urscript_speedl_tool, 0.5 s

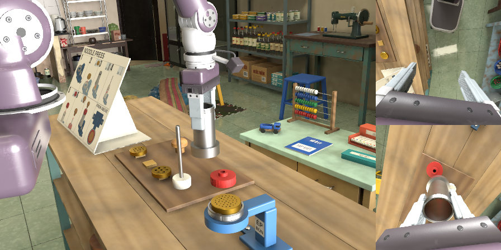R 17 283 834, 0 100 1, -45 1 -89, 50. L -474 94 815, 0 100 0, -98 0 -22, 94. Base. Camera 1287, -2 33 94, 100 6 0

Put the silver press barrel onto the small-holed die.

speedl(in_tool([0.118, 0.191, -0.066, 0.01, -0.01, -0.18]), a=5) # right
rq_move(146) # right
speedl(in_tool([0.000, 0.000, 0.000, 0.00, 0.00, 0.00]), a=5) # left
rq_move(0) # left
set_base([0.000, 0.000, 0.000])
